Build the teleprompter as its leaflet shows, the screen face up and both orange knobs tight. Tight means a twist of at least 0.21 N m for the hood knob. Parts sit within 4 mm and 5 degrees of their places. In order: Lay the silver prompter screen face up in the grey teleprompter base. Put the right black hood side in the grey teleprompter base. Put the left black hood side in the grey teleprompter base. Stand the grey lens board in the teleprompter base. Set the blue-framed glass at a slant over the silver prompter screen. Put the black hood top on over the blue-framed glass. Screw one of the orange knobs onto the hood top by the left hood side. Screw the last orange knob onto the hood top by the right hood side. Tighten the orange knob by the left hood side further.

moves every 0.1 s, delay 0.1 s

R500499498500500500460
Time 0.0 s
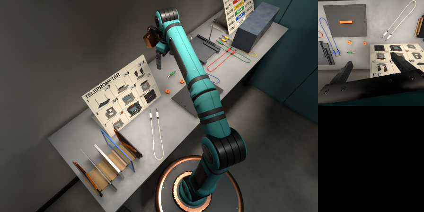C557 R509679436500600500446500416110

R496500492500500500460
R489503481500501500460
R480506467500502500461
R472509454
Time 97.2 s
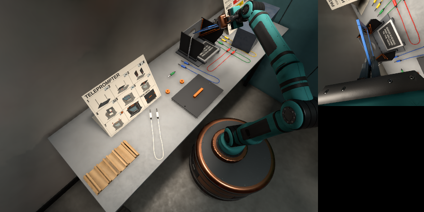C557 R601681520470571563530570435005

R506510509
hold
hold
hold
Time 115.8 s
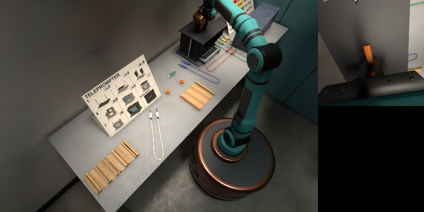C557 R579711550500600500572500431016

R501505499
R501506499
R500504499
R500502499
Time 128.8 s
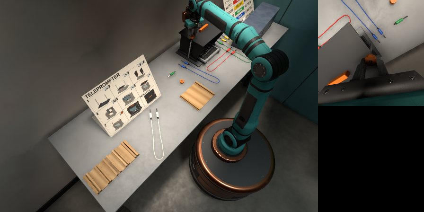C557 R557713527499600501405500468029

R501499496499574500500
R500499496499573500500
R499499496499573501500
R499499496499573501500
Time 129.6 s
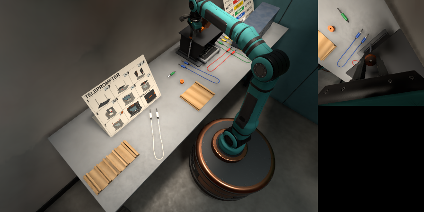C557 R558713526501600500478500598029

R496499499500573502500
R496499500501569502500
R497499500501550501500
R497499501501528501500
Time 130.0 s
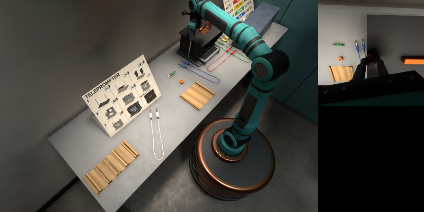C557 R557713525501600500557500582029

R498499501
hold
hold
hold
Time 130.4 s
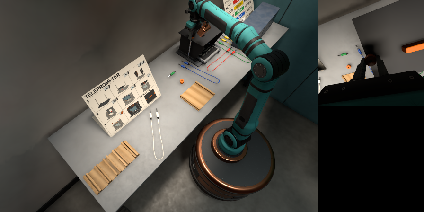C557 R557713525501600499575500566029

R498499501501477501515
R498499501501453501500
R499499500500434501500
R501498498500429500500
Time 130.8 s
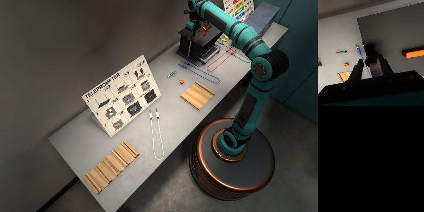C557 R556714526500600500560500580044

R501498498501428500500
R501498498501427500500
R500498498501427500500
R501498498500427500500
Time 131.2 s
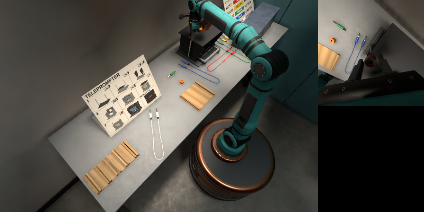C557 R556714526500600500483500598044

R500499499500427500500
R500499499500427500500
R500499499500427500500
R501498498500428500500
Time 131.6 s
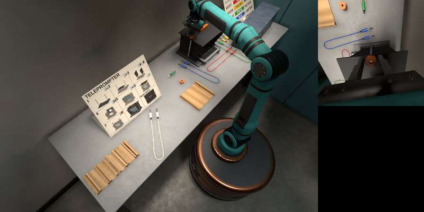C557 R557714526500600500415500553044

R501498498500428501500
R501499498500428501500
R500499499500427501500
R500499499501427500500
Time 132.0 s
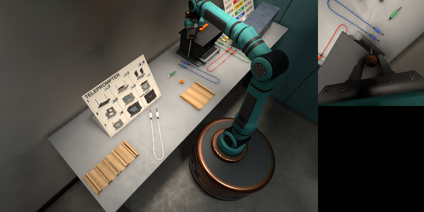C557 R557713526500600500404500473044

R500498499501427500500
R501498498500427500500
R501498498500427500500
R500499499500428500500
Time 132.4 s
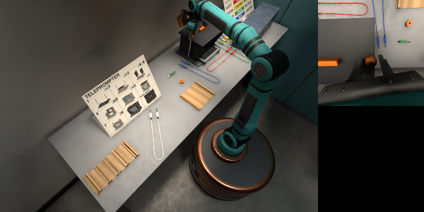C557 R557713526500600500456500410044

R500499499500428500500
R500499499500428500500
R500499499500427500500
R500499499500427500500
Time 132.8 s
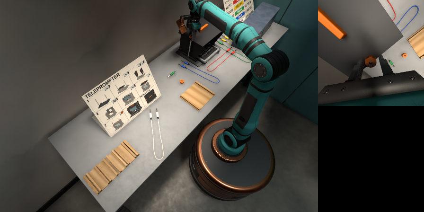C557 R557714526500600500537500407044

R500498498500427500500
R501498498500431500500
R501498498500451500500
R501499499500477500475
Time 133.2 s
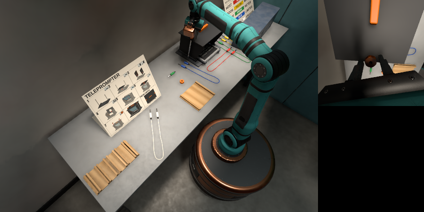C557 R557714526500600500594501465044

R500499499500514499500
R500499499500544500500
R501499499500564500500
R501499498500571500500
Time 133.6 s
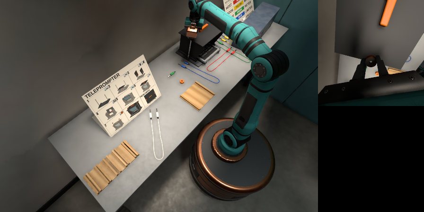C557 R556714526500600500595500468029

R501499498500573500500
R501499498500574500500
R501499498500574500500
R501499498499574500500
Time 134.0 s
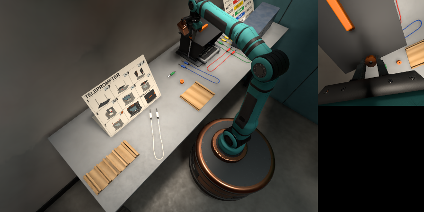C557 R556714526500600501542501409029

R501499498500573500500
R501499498500573500500
R501499498500573500500
R501499498500574501500
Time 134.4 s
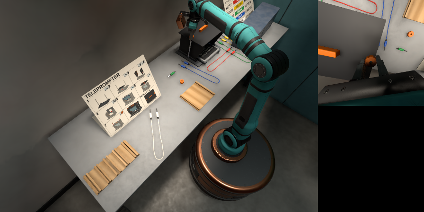C557 R556714526500600501461501408029

R501499498500574501500
R501499498500574501500
R501499498500573501500
R501499498500573501500
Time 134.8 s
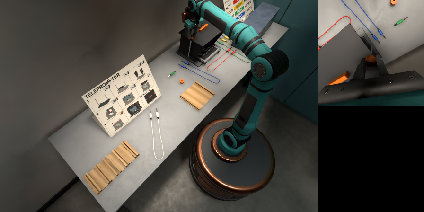C557 R556714526500600500405500468029

R501499498500574501500
R501499498500574501500
R501499498500574500500
R501499498500573500500
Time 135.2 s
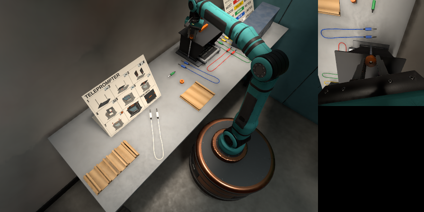C557 R556714526500600500413500549029

R501499498500573500500
R501499498500573500500
R501499498500574500500
R501499498500574500500
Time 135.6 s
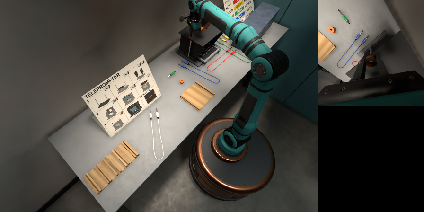C557 R557714526500600500477500597029

R501499498500573500500
R501499498500569500500
R501499498500550500500
R501499498500528500500
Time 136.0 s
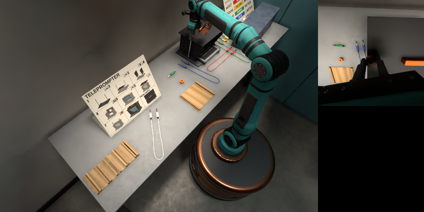C557 R557714526500600500557500582029

hold
hold
hold
hold
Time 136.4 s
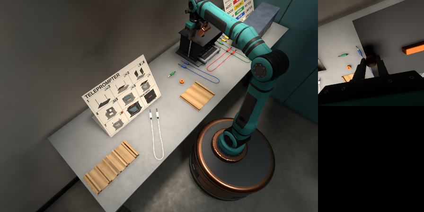C557 R557714526500600500575500566029

R501499498500477500515
R501499498500453500500
R501499499500434500500
R500498499500428500500
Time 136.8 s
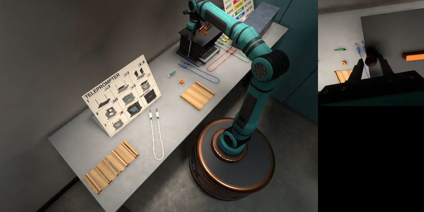C557 R557714526500600500552500585044

R500498499500428500500
R500498498500427500500
R500499498500427500500
R500499499501427500500
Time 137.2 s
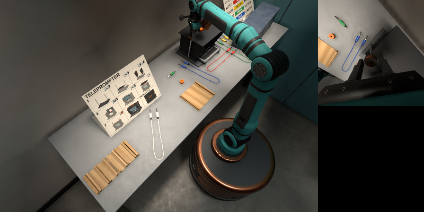C557 R557714526500600500472500596044

R500499499501427500500
R500498499501428500500
R500498498500428500500
R500498498500428500500
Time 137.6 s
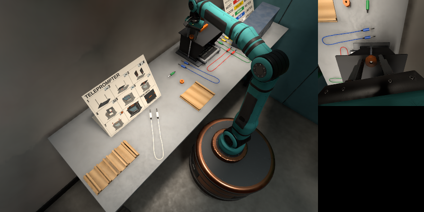C557 R557714526500600500410500544044

R501499498500427500500
R501499499500427500500
R501499499500427500500
R500498499500427500500
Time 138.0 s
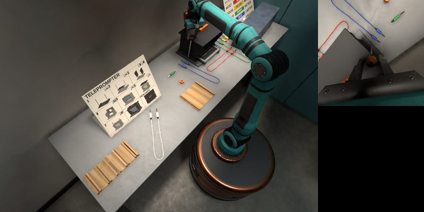C557 R557714526500600500407500463044

R500498498500427501500
R501498498500427501500
R501499499500428501500
R501499499500428500500
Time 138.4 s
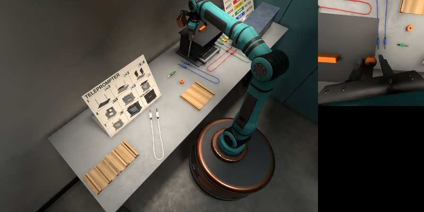C557 R557714526500600500466500406044

R500499499500428500500
R500498499500427500500
R500498499500427500500
R500498499500427500500
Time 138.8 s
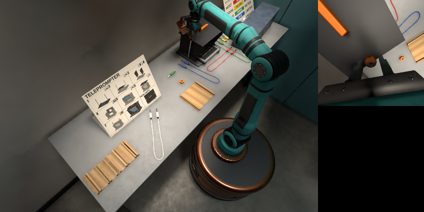C557 R557714526500600500547500412044

R500499498500427500500
R500499498500431500500
R500499498500451500500
R501499499500477500475
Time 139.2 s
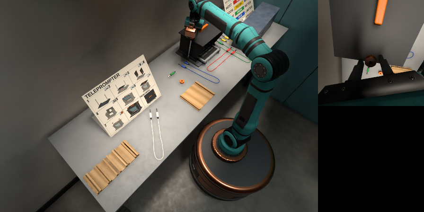C557 R557714526500600500596500474044

R501499499500514500500
R501499499500544500500
R501498499500564500500
R501498499500572500500
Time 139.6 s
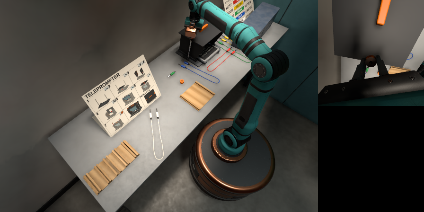C557 R556714526500600500592500460030

R501498499500574500500
R501498498500574500500
R501498498500574500500
R501498498500574500500
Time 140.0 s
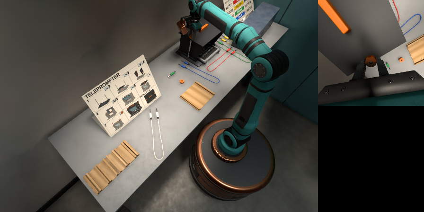C557 R556714526500600500532500405029

R502498498500574500500
R502498498500574500500
R502499498500574500500
R502499498500574500500
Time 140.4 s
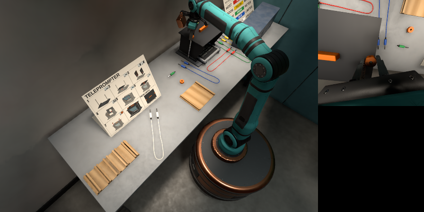C557 R556714526500600500451500413029

R501499498500574500500
R501499498500574500500
R501499498500574500500
R501499498500574500500
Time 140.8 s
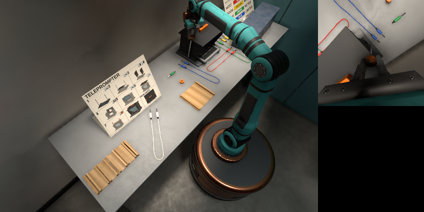C557 R556714526500600500403500478029

R501499498500574500500
R501499498500574500500
R501499498500574500500
R501499498500574500500
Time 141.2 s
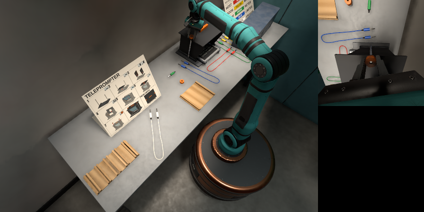C557 R556714526500600500418500557029

R501499498500574500500
R501499498500574500500
R501499498499574500500
R501499498499574500500
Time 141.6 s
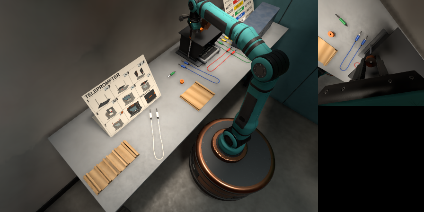C557 R556714526500600501488499599029

R501499498499574500500
R501499498500570501500
R501499498500550501500
R501498498500528501500
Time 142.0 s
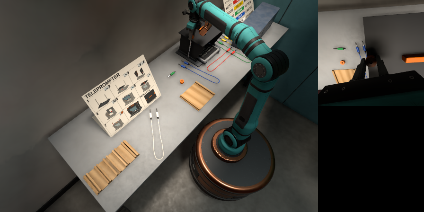C557 R556714526500600501564499577029

hold
hold
hold
hold
R501498498499479500515
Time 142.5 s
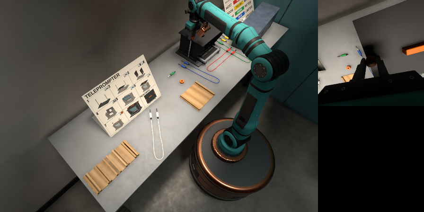C557 R556714526500600501574499567029

R501498498499457500500
R501499498499439500500
R500499499500433500500
R500499499500432500500
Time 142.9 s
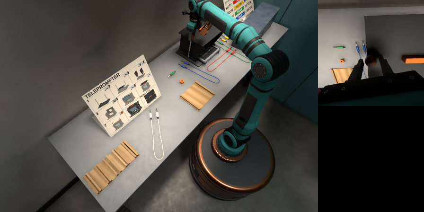C557 R557714526500600500545500589044

R500498499500432500500
R500499498500432500500
R500499498500432500500
R500499498501432501500
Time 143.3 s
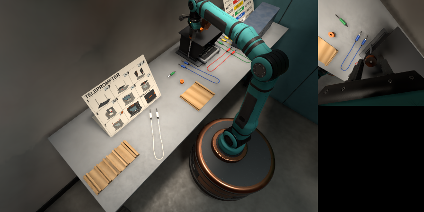C557 R557714526500600500469500595044

R501498499501432501500
R501498499501432500500
R501498499500431500500
R500499498500431500500
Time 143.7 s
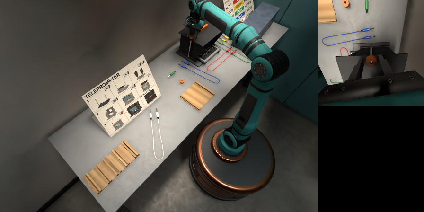C557 R557714526500600500411500546044

R500499499500432500500
R500499498500432500500
R500498499500432500500
R500498499500432500500
